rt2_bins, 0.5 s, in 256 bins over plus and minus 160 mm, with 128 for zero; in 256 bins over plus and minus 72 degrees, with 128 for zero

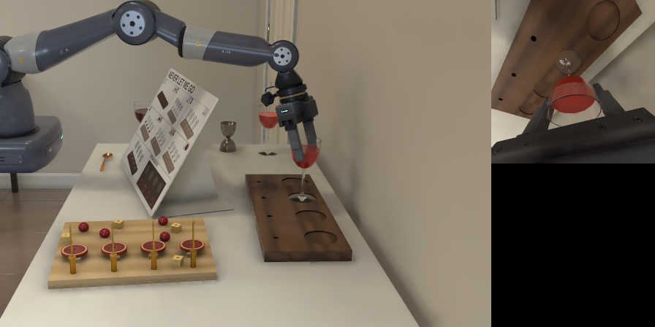R 787 -178 957, 26 -18 -95, 56 83 0, 69. Base. Camera 536 -1471 1348, 8 95 -31, 100 -8 3

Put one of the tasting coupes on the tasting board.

0 128 128 126 129 128 128 51 128 128 128
